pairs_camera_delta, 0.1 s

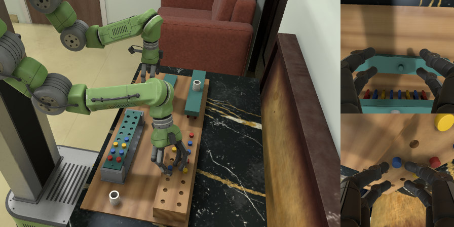R 7 172 969, 17 92 36, 87 -31 38, 24, tips 18 -20 146, 18 20 146, -18 20 147, -18 -19 147. L -81 -154 1288, -4 73 69, 18 -67 72, 71, tips 18 43 146, 18 -43 146, -18 -43 146, -18 43 146. Base. Camera 1597, 4 -73 -69

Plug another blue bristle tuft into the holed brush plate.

R: position x=+0 y=+0 z=+1 rotation rx=+0.0 ry=+0.1 rz=-0.2 thumb thumb_x=+0 thumb_y=+0 thumb_z=+0 index index_x=+0 index_y=-1 index_z=+0 middle middle_x=+0 middle_y=+0 middle_z=+0 ring ring_x=+0 ring_y=+0 ring_z=+0 | L: position x=+0 y=+0 z=+0 grip=+1 thumb thumb_x=+0 thumb_y=+1 thumb_z=+0 index index_x=+0 index_y=+0 index_z=+0 middle middle_x=+0 middle_y=-1 middle_z=+0 ring ring_x=+0 ring_y=+0 ring_z=+0 | base forward=+0 left=+0 turn_left=+0.0
